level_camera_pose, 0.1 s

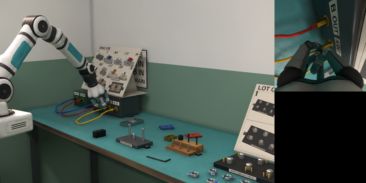R -202 477 2147, 31 91 26, 83 -13 -54, 3, tips 0 -4 140, -22 7 85, -7 3 131, -8 14 143, 14 6 110. Base. Camera 531, 0 18 98, 100 1 0
R449619787531591526583487446003t500500500i500500500m500500500r500500500l500500500 B500500500

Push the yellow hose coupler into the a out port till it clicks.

R450619788531591527583487446000t500520482i502500508m503496500r508485490l506501487
